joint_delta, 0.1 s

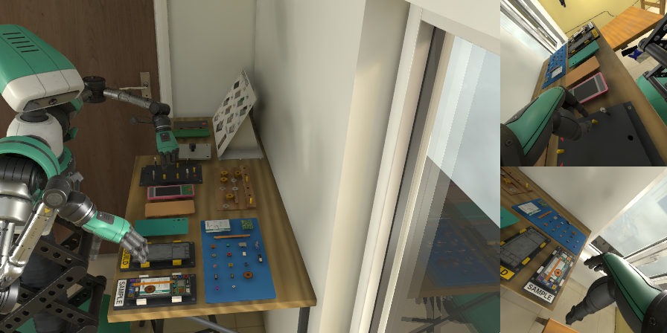R joints -4 46 61 135 72 -109 5, 322 -435 1029, 0 0 -100, 100 0 0, 96, tips 15 -12 123, 21 106 124, 4 106 125, -13 107 122, -28 104 102. L joints 82 78 -77 121 110 -59 -43, 411 198 910, 0 -1 -100, -21 98 -1, 3, tips 15 -33 124, 16 -57 126, 7 -45 63, -10 -43 56, -22 -42 51. Torso joints 219. Base. Camera 495 -1339 1761, 13 87 -48, 99 -14 3

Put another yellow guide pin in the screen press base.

R500501498499499501500500 L533453523479464485617504t500503500i499494499m500503505r500501504l500501503 B500500500
